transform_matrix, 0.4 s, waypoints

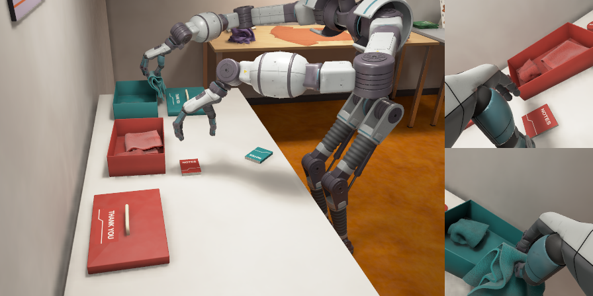R 867 -439 142, 17 -3 -98, 97 -18 17, 6, tips 16 46 151, 30 71 153, 6 74 154. L 840 258 148, 0 0 -100, -99 12 0, 93, tips 21 -1 153, 30 -114 155, 6 -115 155. Base. Camera 1205 1530 789, -30 -83 -47, -94 33 2
right matrix: 0.179 0.969 0.171 0.867 0.984 -0.176 -0.033 -0.439 -0.002 0.174 -0.985 0.142; gripper: 0.006; thumb: 0.016 0.046 0.151; index: 0.030 0.071 0.153; middle: 0.006 0.074 0.154
left matrix: -0.119 -0.993 0.000 0.840 -0.993 0.119 0.002 0.258 -0.002 0.001 -1.000 0.148; gripper: 0.093; thumb: 0.021 -0.001 0.153; index: 0.030 -0.114 0.155; middle: 0.006 -0.115 0.155
base: 0.000 0.000 0.000

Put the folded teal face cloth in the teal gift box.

right matrix: 0.176 0.984 0.016 0.919 0.984 -0.176 -0.014 -0.448 -0.011 0.018 -1.000 0.105; gripper: 0.000; thumb: 0.023 0.060 0.147; index: 0.030 0.062 0.150; middle: 0.006 0.069 0.152
left matrix: -0.125 -0.992 0.003 0.841 -0.992 0.125 0.000 0.258 0.000 -0.003 -1.000 0.147; thumb: 0.022 -0.001 0.153
